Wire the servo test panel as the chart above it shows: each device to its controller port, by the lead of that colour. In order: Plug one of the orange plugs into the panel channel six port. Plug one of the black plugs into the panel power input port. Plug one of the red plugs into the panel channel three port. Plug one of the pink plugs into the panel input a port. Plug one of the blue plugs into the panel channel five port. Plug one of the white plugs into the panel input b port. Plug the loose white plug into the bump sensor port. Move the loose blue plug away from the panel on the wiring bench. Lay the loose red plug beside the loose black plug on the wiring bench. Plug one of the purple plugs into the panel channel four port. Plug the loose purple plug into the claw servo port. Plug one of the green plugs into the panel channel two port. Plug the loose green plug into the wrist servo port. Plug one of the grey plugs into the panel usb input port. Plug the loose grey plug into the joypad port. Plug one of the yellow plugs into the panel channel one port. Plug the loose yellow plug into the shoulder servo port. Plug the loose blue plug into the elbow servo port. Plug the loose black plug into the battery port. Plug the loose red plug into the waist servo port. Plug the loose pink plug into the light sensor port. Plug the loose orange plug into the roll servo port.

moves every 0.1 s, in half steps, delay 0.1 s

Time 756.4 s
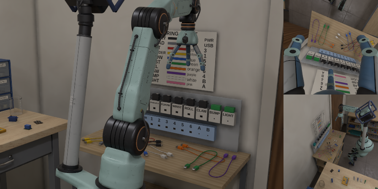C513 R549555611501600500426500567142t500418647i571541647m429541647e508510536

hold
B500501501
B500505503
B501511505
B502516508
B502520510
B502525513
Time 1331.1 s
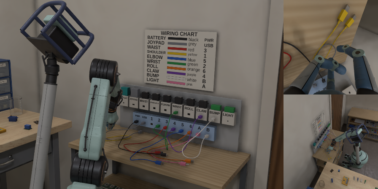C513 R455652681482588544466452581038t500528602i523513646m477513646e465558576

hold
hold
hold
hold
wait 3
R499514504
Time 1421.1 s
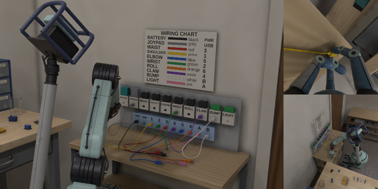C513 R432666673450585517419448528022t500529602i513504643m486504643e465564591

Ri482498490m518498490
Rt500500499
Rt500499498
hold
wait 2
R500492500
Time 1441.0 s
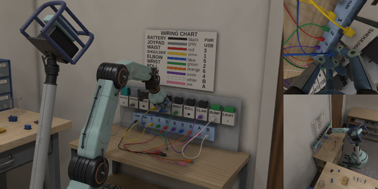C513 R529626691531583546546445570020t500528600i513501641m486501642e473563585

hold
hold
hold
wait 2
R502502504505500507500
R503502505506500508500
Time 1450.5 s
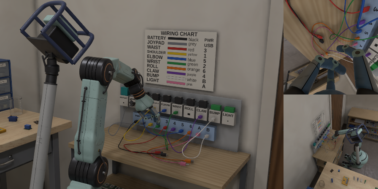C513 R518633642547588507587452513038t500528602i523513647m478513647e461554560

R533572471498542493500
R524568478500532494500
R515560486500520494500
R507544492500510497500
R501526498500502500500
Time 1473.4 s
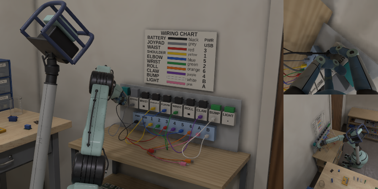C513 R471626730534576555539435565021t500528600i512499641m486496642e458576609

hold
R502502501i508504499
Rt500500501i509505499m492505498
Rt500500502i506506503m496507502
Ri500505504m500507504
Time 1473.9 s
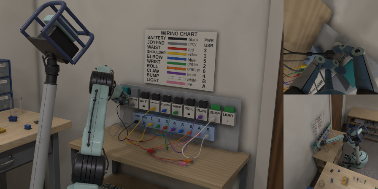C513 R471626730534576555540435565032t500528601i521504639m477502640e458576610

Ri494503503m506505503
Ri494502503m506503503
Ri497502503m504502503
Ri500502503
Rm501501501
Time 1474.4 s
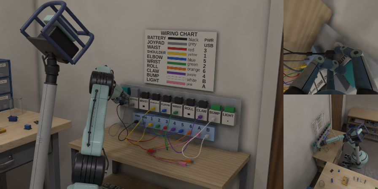C513 R471626730534576555540435565031t500528602i518510646m481509646e458576610

Ri500500501m501501500
R498500499
R495500490
R487500481500502503500
R487502478500500513500
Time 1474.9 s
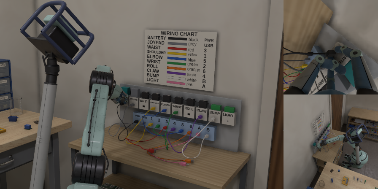C513 R470627728533577555541436565031t500528602i518510646m482511646e458574608

R491504479498500524500
R496504483495498530500
R496504486495498530500
R499502492497498519500
R500500497
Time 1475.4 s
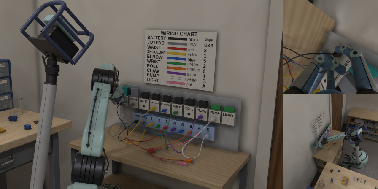C513 R468628724515584553553448567031t500528602i518510646m482511646e462572604

hold
hold
Ri493496500m506496500
Ri492496500m508495500
hold
Ri496498500
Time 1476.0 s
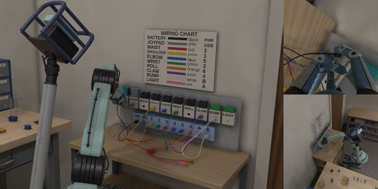C513 R468628724515584553553448568025t500528602i514508647m485508647e462572604

Rm502499500
hold
hold
hold
Rt500500499
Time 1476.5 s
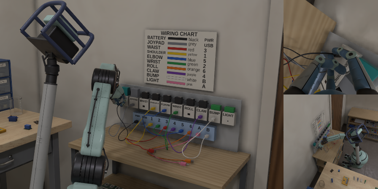C513 R468628724515584553553448568019t500528601i511506647m489506647e462572604

Rt500500498
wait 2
R502498504t500500501
R503496505
R505494510500500503500t500500502m501500500
R506492511m502500500
R508494512i499502500m503503500
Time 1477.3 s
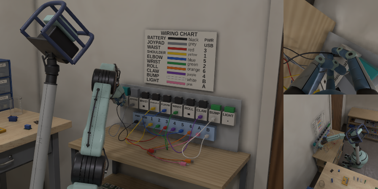C513 R469627725513584552553449568018t500528602i511504646m489503646e462573606

R510494516i498505500m503508501
R511496518501500498500t500500499i497510501m503515502
R513498519t500500498i495515501m500517503
R513498516i497515502m496520505
R509498513
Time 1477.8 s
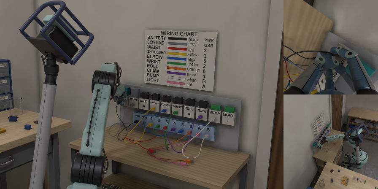C513 R470626727514584552553450568017t500528601i510502646m489499645e462575608

R509500513
R509504511
R501504498t500500502i497490497m503516503
R494502489i495483494m500518505
R490498484i492479492m498519506
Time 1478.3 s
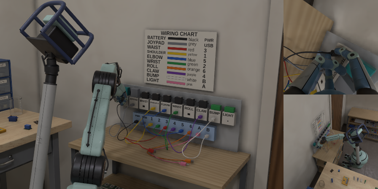C513 R470626727514584552553449568021t500528601i513511649m489500645e462574607

R487494481m497520505
R492494488t500500498i496493495m498518502
Ri498497498m500510499
Rm500500497
hold
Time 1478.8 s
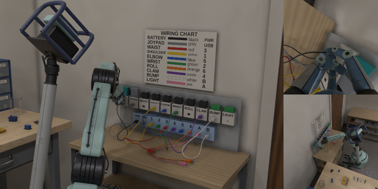C513 R467625723514584553553449568022t500528601i505492640m489515649e461572604

Ri502505503m492510499
Rt500500501i506512503m490507501
Rt500500502i506513503m488503501
Ri507512502m488498501
Ri510510503m495495500
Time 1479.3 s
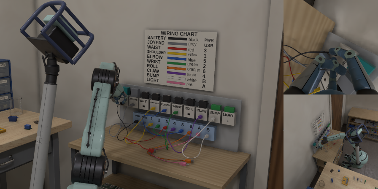C513 R468625724514584553553449567028t500528602i509503643m479520648e461572604

Ri512509503m499495499
Rt500500498i510506502
hold
Ri503502501
Rm501499500
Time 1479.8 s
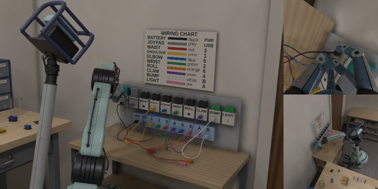C513 R468625724514584553553449567038t500528600i522513646m476514647e461572604

hold
Rt500500501
Rt500500502
R500498497
R497492492
R493484483
R489472467498500499500
R485462447495500496500
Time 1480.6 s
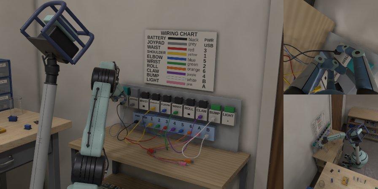C513 R467623721514584553553449568038t500528602i523513647m477513647e461569600

R483460427491500492500
R484468412486500488500
R489476403485500487500
R497486400485502487500
R515500397488508490500
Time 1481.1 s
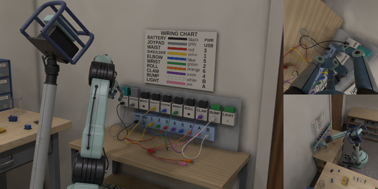C513 R464614698522586545548450572038t500528602i523513647m477513647e462560582

R532514396492514493500
R543522398497518497500
R551528398498520499500
R553530398501518498500
R553530395501520498500
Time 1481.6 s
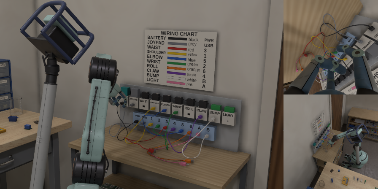C513 R474619670532586539555450566038t500528602i523513647m477513647e465555558

R553530398500520497500
R554534409501520496500
R561544426502522494500
R567552447505522491500
R573560468506524490500
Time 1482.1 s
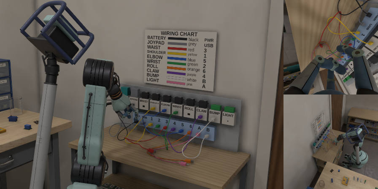C513 R491630646542584535565445553038t500528602i523513647m477513647e462554540

R576566479506526487500
R573568489506524487500
R565566498505518488500
R549558508504512493500
R537550519502508494500
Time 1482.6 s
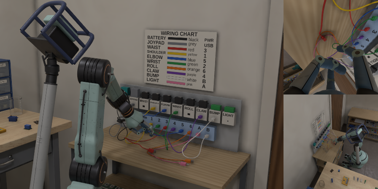C513 R510647642556577530568436536038t500528602i523513647m477513647e460554552

R521536521
R510522516
R503508508
hold
hold
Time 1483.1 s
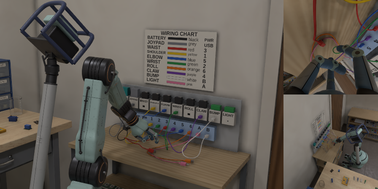C513 R514654646558576529568435534038t500528602i523513647m477513647e462555560

R500500500
hold
R497502500498510506500
R494504500496520510500
R490506502495530515500
R489506501494536519500
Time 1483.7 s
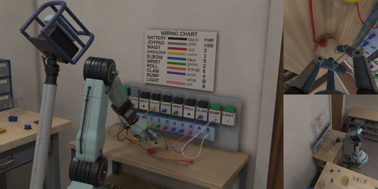C513 R513655645556580519576440526038t500528602i523513647m477513647e463555564

R489508501495538522500
R490508499497538521500
R493506499498532517500
R494504500498524514500
R497502500498514509500
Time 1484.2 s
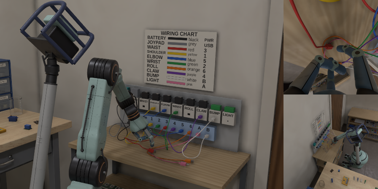C513 R510657645544590501590456501038t500528602i523513647m477513647e465557572

hold
R500500500500502500500
hold
hold
Ri495497500m505497500
hold
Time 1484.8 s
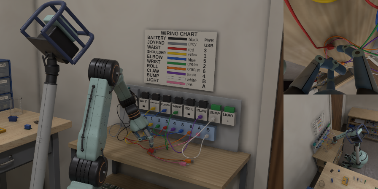C513 R510657645543590499590457499038t500528602i523513647m477513647e465557572

hold
hold
hold
hold
hold
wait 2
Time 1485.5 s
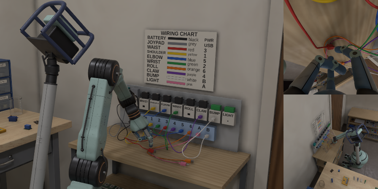C513 R510657645543590499590457499030t500528602i518511647m482510647e465557572

hold
hold
R500508500501498508500
R500516500501494514500
R500522500500494516500
R497526500501496514500
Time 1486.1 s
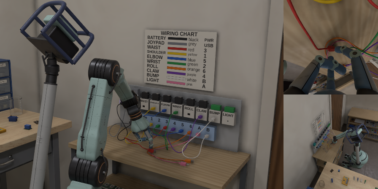C513 R510659645537593501593463501030t500528602i518511647m482510647e466557573

R500524500501498508500
R500516500
R500510500
hold
hold
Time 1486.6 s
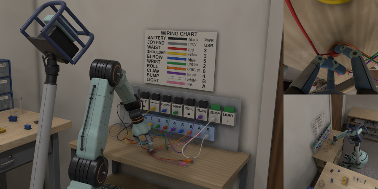C513 R510664645532595501595468503030t500528602i518511647m482510647e467558575

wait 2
Ri487492496m513492496
Ri483490491m517490491
Ri483490490m517490490
Ri483492489m517492489
Ri481496489m519496489
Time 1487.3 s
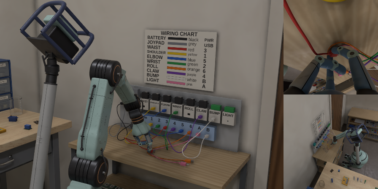C513 R510664645532595501595468503019t500528602i512502643m488502643e467558575

Ri480499489m520499489
Ri480500489m520500489
Rt500500498
hold
hold
R498492499
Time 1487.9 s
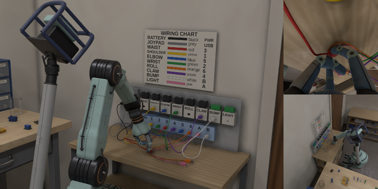C513 R510664645532595501595468503018t500528601i511502643m488502643e467558575

R497480497
R495462496503496500500
R491448495506492500500
R481442494511482496500
R473442495517474496500
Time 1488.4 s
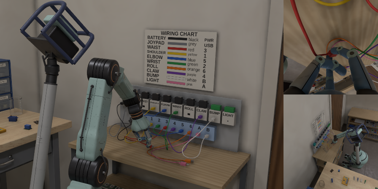C513 R509656644533594504594467505018t500528600i511502643m488502643e465556569

R467440495523468498500
R469440497525464498500
R469440497527462499500
R467442498527464502500
R468448507529466506500
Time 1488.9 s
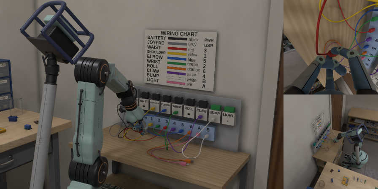C513 R500640644529590533589462526018t500528600i511502643m488502643e457554546

R472456518531468511500
R477466533532472515500
R479476545534476519500
R483480554534478522500
R483482557534478524500
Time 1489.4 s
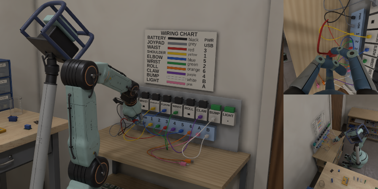C513 R491628652504576565584462539018t500528600i511503643m488502643e448554541

R483482557534480524500
R483482557533480526500
R483482559532480530500
R485484561531480532500
R493492560529484533500
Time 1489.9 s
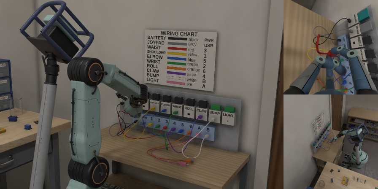C513 R486622668475551582585471544018t500528600i511503643m488502643e455554556

R502498562528490535500
R516506567530496536500
R526514570530502539500
R532520570530504539500
R532520564525504535500
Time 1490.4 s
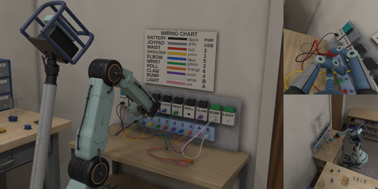C513 R488622686459517590589488543018t500528600i511503643m488502643e472560578

R530520557519504527500
R526518549513504519500
R521516540508502512500
R518514531
R514510523
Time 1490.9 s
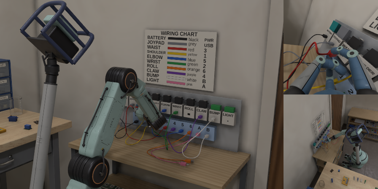C513 R495626700460498592592500540018t500528600i511503643m488502643e482569592

R508506515
R505504507
hold
hold
hold
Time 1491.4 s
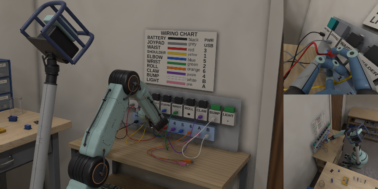C513 R497627703460498592592500540018t500528601i511503643m488502643e484571594

hold
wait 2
R502500510504506498500
R505502515507512498500
R507502517504510498500
R508500515503506500500
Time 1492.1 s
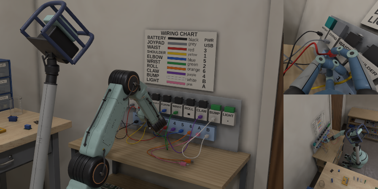C513 R498627706466495594594498534018t500528600i511503643m488502643e483571595

R507500514
R508502512
R506502511
R505500510
hold
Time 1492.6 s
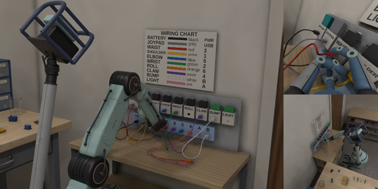C513 R500627708467495594594498533018t500528601i511502643m488501642e484573597

hold
R505500507503500503500
R506500511503502503500
R507498514500502497500
R507498517495502493500
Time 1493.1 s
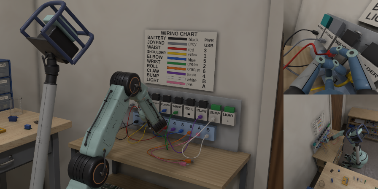C513 R500627709467494594595498532018t500528600i511499641m488498641e485573597

R509498521498504499500
R508500518503504505500
hold
R505500512501500498500
R500498506
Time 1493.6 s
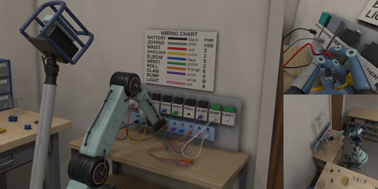C513 R501627711469494595595498531019t500528600i511497640m488496640e485574598

R499498502500498500500
R499500502
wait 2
R502498501
R500498500500498500500
hold
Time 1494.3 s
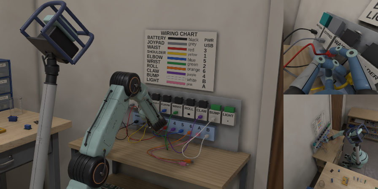C513 R501627710468495595595498532018t500528600i511500641m488499642e484573597

hold
Rt500500502i501503499m501503498
Rt500499500i508505499m492505499
Rt500500499
R502500501i508505498m492505498
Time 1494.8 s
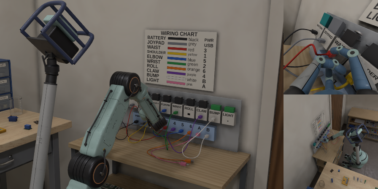C513 R501627710468495594595498532022t500528601i514502640m484501640e485573597

Ri509506502m491506501
Rt500500501i504505505m498506504
Ri498503504m503504504
Rt500500502i495501503m506502503
Ri497501503m504502503
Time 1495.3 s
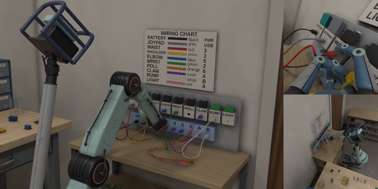C513 R501627710468495594595498532033t500528601i521509644m479509644e485573597

hold
Ri500501502
hold
Ri499500500
R495500493498498499500
R490502487496498499500
